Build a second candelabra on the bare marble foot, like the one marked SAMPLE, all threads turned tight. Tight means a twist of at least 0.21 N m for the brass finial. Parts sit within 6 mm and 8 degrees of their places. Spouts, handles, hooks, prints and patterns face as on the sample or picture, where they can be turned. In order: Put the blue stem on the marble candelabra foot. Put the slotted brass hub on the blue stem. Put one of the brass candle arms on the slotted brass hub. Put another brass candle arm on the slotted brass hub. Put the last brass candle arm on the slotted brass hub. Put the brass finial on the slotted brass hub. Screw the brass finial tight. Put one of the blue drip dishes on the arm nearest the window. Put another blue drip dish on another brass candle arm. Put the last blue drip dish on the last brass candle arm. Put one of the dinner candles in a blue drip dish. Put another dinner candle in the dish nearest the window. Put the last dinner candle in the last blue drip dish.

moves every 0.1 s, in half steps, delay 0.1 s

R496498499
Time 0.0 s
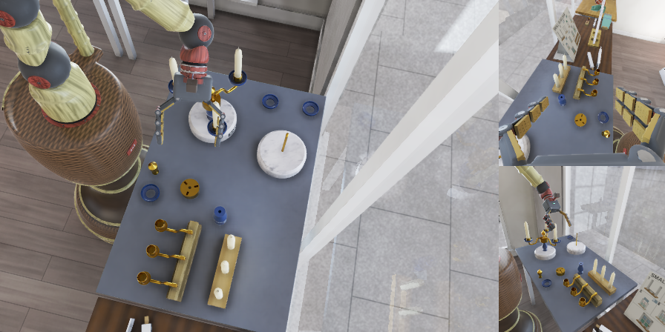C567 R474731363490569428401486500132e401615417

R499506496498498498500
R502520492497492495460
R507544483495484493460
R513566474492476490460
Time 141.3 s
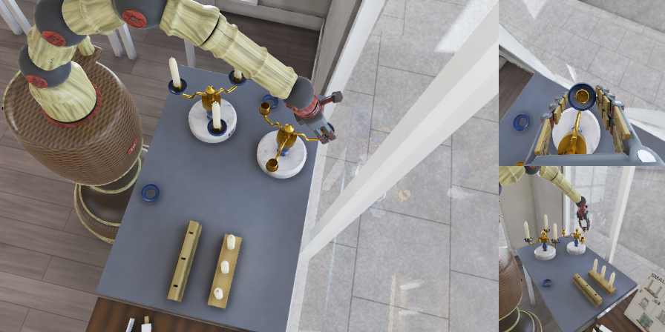C567 R574769397544589514529500404060e455650403

R496508499
R496506499
R496506499
R496504499
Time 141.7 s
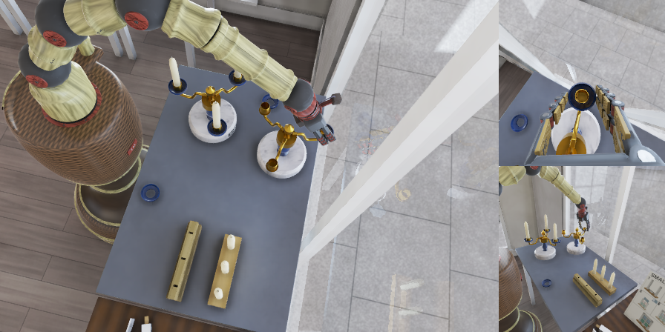C567 R574771397544589514529500404060e456651403

hold
R496498499
hold
hold
R498498500500500500517
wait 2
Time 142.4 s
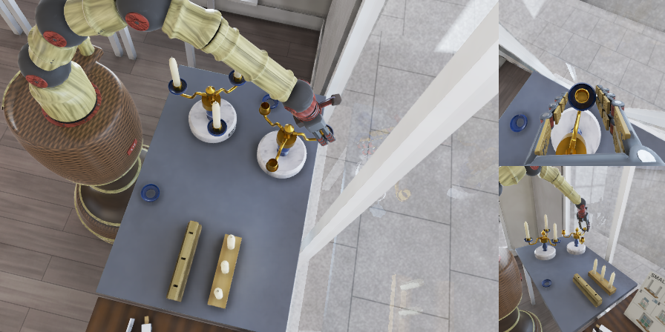C567 R574772397544589514529500404060e456652403

R496498499
hold
hold
hold
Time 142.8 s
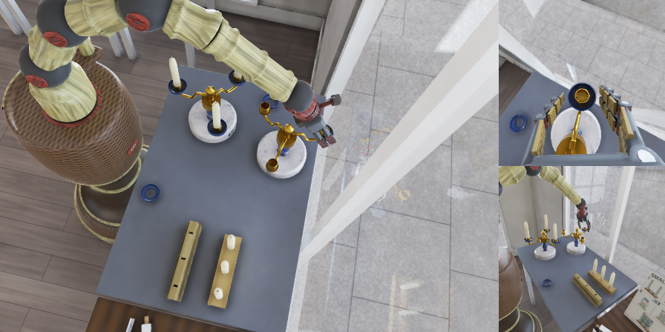C567 R574772397544589514529500404078e456652403

hold
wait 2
R491482496
R483466495502500498500
R478454496504504493500
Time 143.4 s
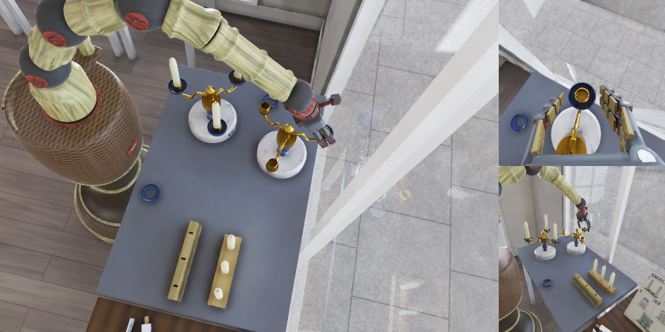C567 R573771397545589514529500404078e455651403

R475456503505508487500
R472442517508514479500
R468424530511518474500
R461410543512522472500
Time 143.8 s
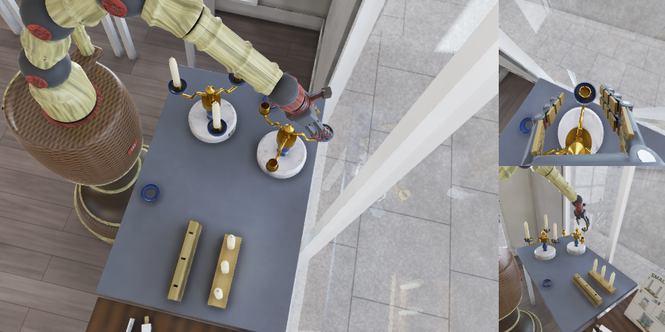C567 R569760398555582514522502403078e447644404

R455410554510526471518
R455418563509528475500
R456432567508528479500
R461446574508530481500
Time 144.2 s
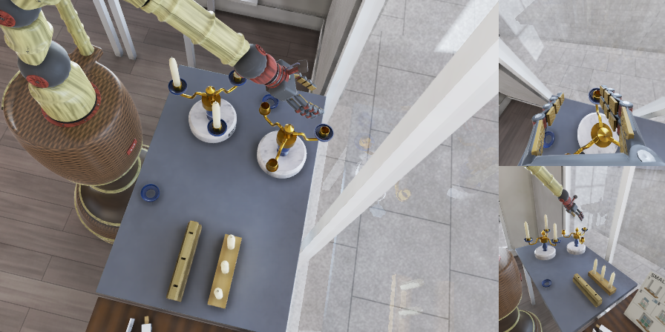C567 R560743410571570507505505400078e427635412

R459462584507534485500
R461484592508536489500
R465508597507538495500e496506550
R471538594506538503500e526516556
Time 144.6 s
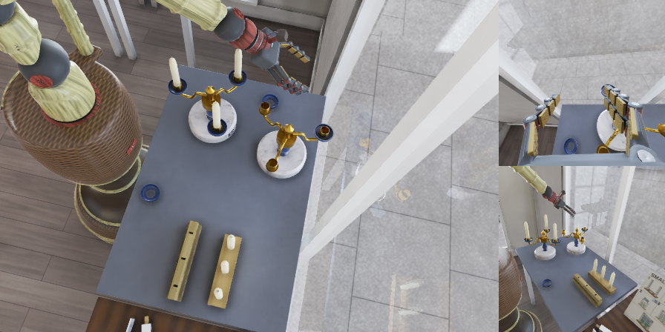C567 R553738427578562492481511402096e413634422

R476560589504538509500e547524560
R479580577506534511500
R481590568506532513500
R481596555507530516500
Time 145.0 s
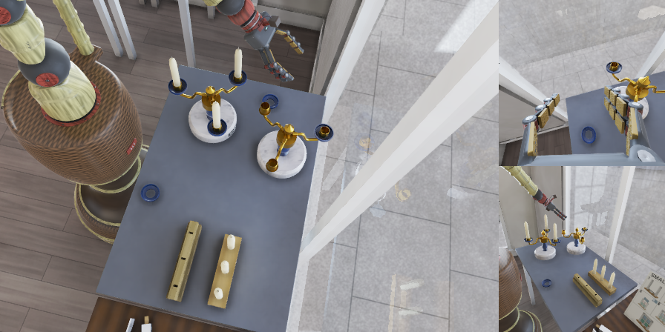C567 R548751444569567474456512411096e420639433

R484600550509528518500
R482606541508526520500
R481608533508526520500
R477610522510524520500
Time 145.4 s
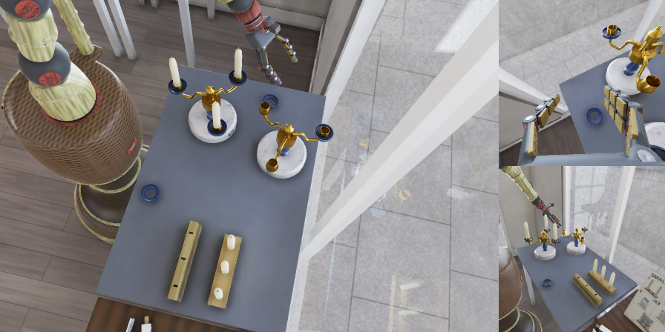C567 R545773454553577465437508423096e434648445

R473610511510524520500
R471598500511522518500
R467580491509520516500
R470554486508516512500
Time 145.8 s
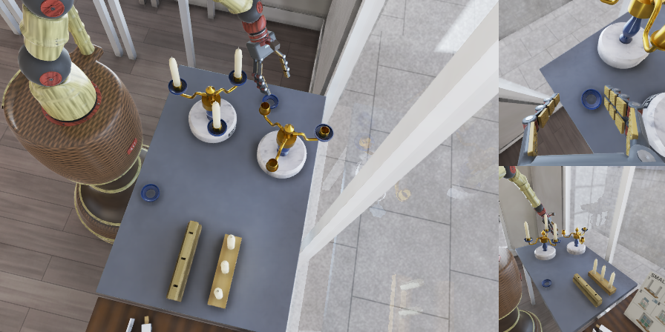C567 R540795456536585462424503435096e446660451

R474534485504510509500
R485514491503504505500
R493504496502502502500
hold
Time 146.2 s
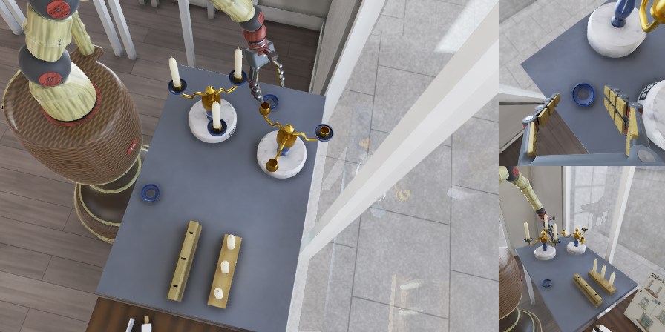C567 R536802454529588463420501440096e449664451

R498496498
hold
hold
R496496499
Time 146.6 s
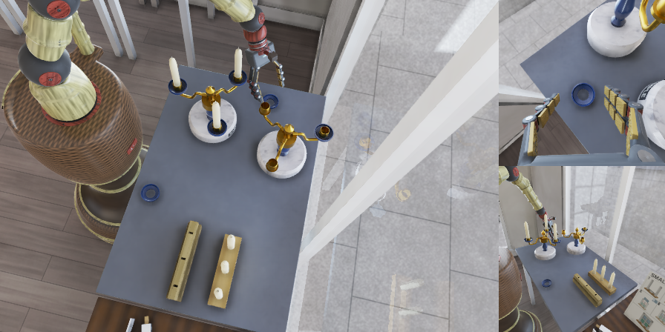C567 R536802454528588463420500440096e450664451

hold
hold
R498506498
R497518493
R498532489
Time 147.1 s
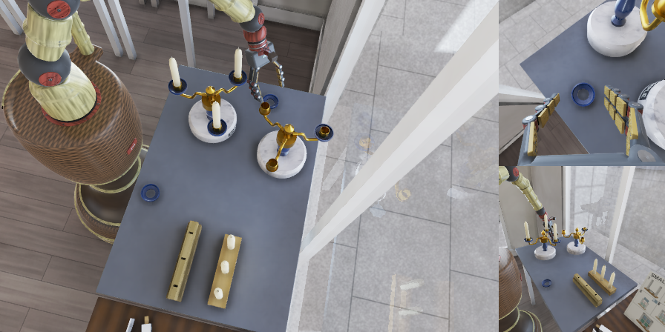C567 R536803454528588463420500440096e450664451

R500536490500500500474
R500530492
R501518494
R499506496
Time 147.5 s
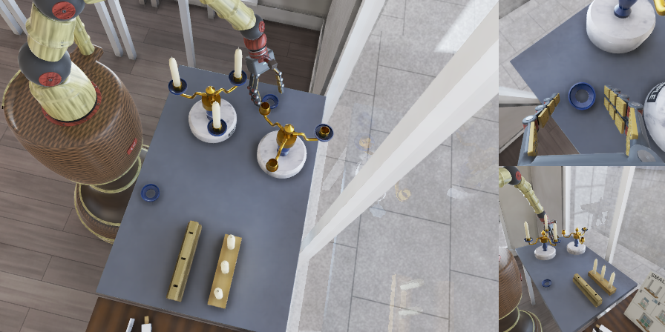C567 R537810452528588462420500440093e453669451

R498500498
hold
R498496500500500500480
hold
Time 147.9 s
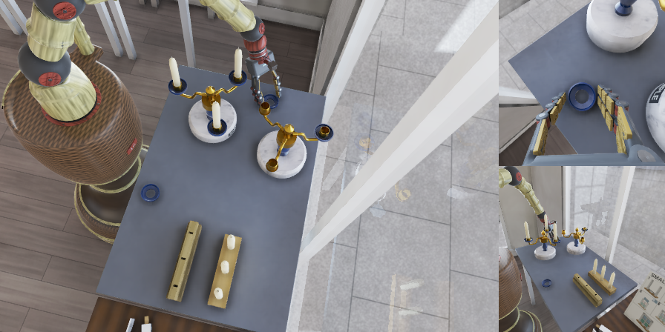C567 R537811452528588463420500440069e453670451

hold
hold
hold
hold
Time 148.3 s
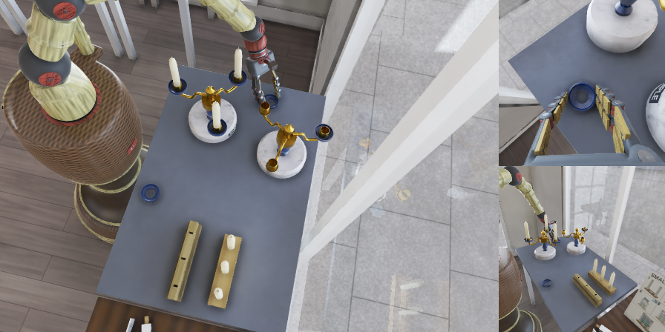C567 R537811452528588462420500440061e453670451

R498496498500500498490
hold
hold
R496496499
hold
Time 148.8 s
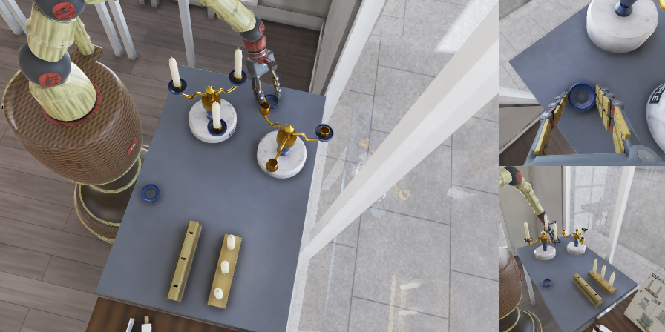C567 R537811452529588463420501440061e453670451

hold
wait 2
R498480500
R498462498498500502500
R503432496496500501500
